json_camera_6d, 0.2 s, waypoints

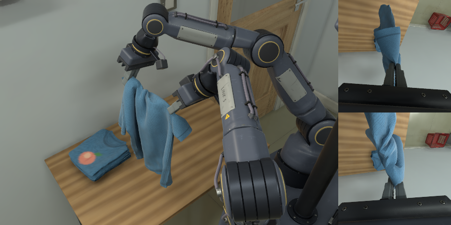R -127 -96 966, -41 66 63, -66 27 -70, 4. L 12 -10 873, -57 43 70, -66 27 -70, 2. Base. Camera 1105, -2 -72 -69
{"right": {"position": [-0.127, -0.096, 0.966], "rotation": [0.636, 0.702, -0.321, -0.656, 0.272, -0.704], "gripper": 0.004}, "left": {"position": [0.012, -0.010, 0.873], "rotation": [0.492, 0.862, -0.126, -0.660, 0.274, -0.700], "gripper": 0.002}, "base": [0.000, 0.000, 0.000]}

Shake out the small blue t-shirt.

{"right": {"position": [-0.154, -0.072, 0.953], "rotation": [0.607, 0.721, -0.335, -0.639, 0.192, -0.745], "gripper": 0.004}, "left": {"position": [-0.016, 0.014, 0.860], "rotation": [0.458, 0.874, -0.161, -0.640, 0.198, -0.742], "gripper": 0.004}, "base": [0.001, 0.000, 0.000]}
